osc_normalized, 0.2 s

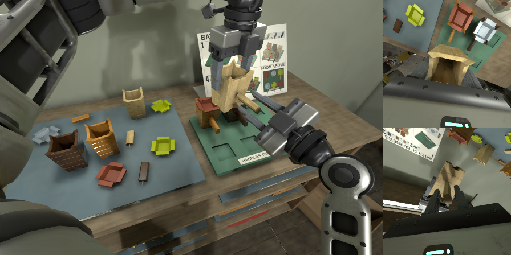R 461 59 1093, 55 84 0, -65 42 -63, 34. L 505 126 1114, 0 1 -100, 83 -55 -1, 71. Base. Head 26 45. Camera 113 36 1338, 63 32 -71, 45 -90 0

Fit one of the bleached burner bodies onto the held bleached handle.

[-0.005, -0.002, 0.000, -0.189, -0.294, 0.000, 0.39, 0.000, 0.000, 0.000, 0.000, 0.000, 0.000, -0.11, 0.000, 0.000, 0.000, 0.000, 0.000]
